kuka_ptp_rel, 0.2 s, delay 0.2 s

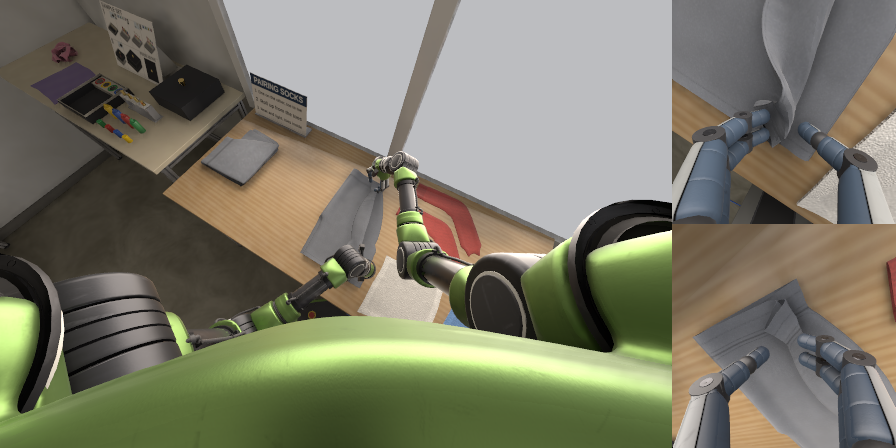R joints 7 17 74 33 -59 133, 640 -226 869, 6 8 -100, -85 -53 -9, 31, tips 0 -25 145, 12 23 147, -12 23 147. L joints -59 -8 102 16 -69 132, 269 -87 836, 13 18 -97, -19 -96 -20, 30, tips 0 24 145, 12 -23 147, -12 -23 147. Torso joints 721. Base. Head -5 66. Camera 92 -6 1703, 40 -4 -91, -9 -100 0

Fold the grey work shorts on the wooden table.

R: PTP_REL {A1 -3.10, A2 1.56, A3 -1.41, A4 -5.13, A5 -3.48, A6 1.59}
R: GRIP(31.1)
L: PTP_REL {A1 2.14, A2 -0.66, A3 0.32, A4 4.06, A5 0.45, A6 -2.84}
